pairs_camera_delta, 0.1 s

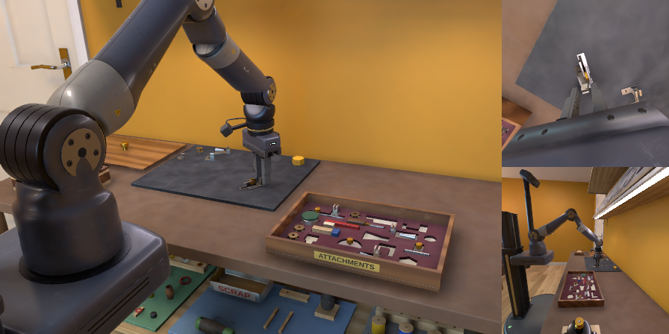R 31 26 1211, 6 92 38, -49 -30 82, 23. Base. Camera 515, -6 -92 -38

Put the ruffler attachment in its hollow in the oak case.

position x=-1 y=+0 z=+0 grip=-16
